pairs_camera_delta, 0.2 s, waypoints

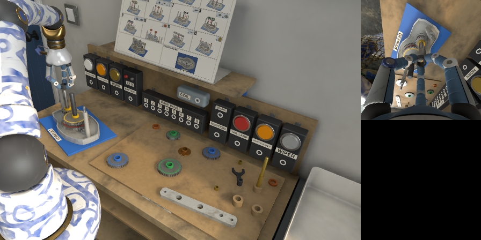R -452 -138 1082, -7 84 55, 76 -31 57, 19, tips 0 -18 146, 15 9 146, -16 9 146. Base. Camera 685, 7 -83 -55

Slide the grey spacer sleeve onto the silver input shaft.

position x=-4 y=+5 z=+6 rotation rx=-0.1 ry=+0.0 rz=+0.0 grip=-15 thumb thumb_x=+0 thumb_y=+8 thumb_z=-3 index index_x=-10 index_y=-6 index_z=-5 middle middle_x=+10 middle_y=-7 middle_z=-6 | base forward=+0 left=+0 turn_left=+0.0
